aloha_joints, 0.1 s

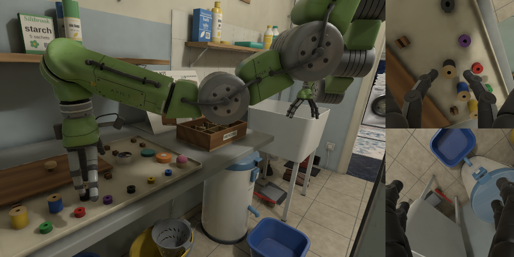R joints 61 5 31 76 121 147 13, 292 -583 62, 0 0 -100, 68 73 0, 126, tips 18 -74 147, 18 74 147, -18 74 147, -18 -74 147. L joints 42 13 33 60 125 143 51, 430 508 58, -5 -7 -100, -86 50 0, 126, tips 18 103 128, 18 -105 127, -18 -26 155, -18 31 155. Torso joints 809. Base. Camera -33 688 331, 63 -71 -31, -74 -67 5
[0.741, 0.226, 0.582, 1.040, 2.183, 2.499, 0.898, 1.00, 0.018, 0.103, 0.128, 0.018, -0.105, 0.127, -0.018, -0.026, 0.155, -0.018, 0.031, 0.155, 1.072, 0.091, 0.537, 1.328, 2.111, 2.562, 0.221, 1.00, 0.018, -0.074, 0.147, 0.018, 0.074, 0.147, -0.018, 0.074, 0.147, -0.018, -0.074, 0.147, 0.809, 0.000, 0.000, 0.000]

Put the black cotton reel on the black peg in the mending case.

[0.741, 0.235, 0.546, 1.046, 2.214, 2.458, 0.929, 1.00, 0.018, 0.103, 0.128, 0.018, -0.106, 0.126, -0.018, -0.026, 0.154, -0.018, 0.031, 0.155, 1.072, 0.091, 0.537, 1.328, 2.111, 2.562, 0.221, 1.00, 0.018, -0.074, 0.147, 0.018, 0.074, 0.147, -0.018, 0.074, 0.147, -0.018, -0.074, 0.147, 0.809, 0.000, 0.000, 0.000]
